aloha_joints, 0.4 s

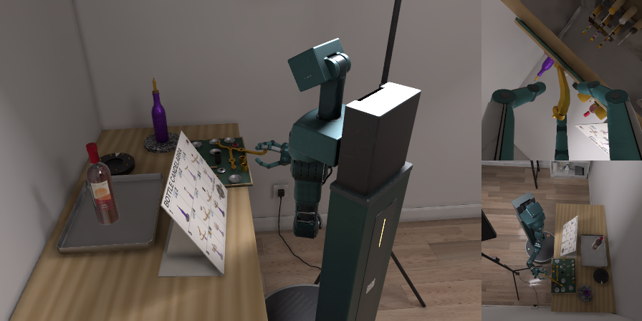R joints 58 12 104 80 -52 -160, 500 -231 38, 83 55 4, -54 82 -19, 59, tips 0 -39 153, 33 19 152, -32 19 153. Torso joints 364. Base. Camera -511 856 901, 61 -59 -52, -70 -71 -2
[1.008, 0.208, 1.820, 1.395, -0.908, -2.798, 0.40, 0.000, -0.039, 0.153, 0.033, 0.019, 0.152, -0.032, 0.019, 0.153, 0.364, 0.000, 0.000, 0.000]

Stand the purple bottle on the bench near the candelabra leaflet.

[1.016, 0.199, 1.971, 1.293, -0.973, -2.624, 0.47, 0.000, -0.043, 0.153, 0.037, 0.022, 0.152, -0.038, 0.022, 0.152, 0.364, 0.000, 0.000, -0.001]
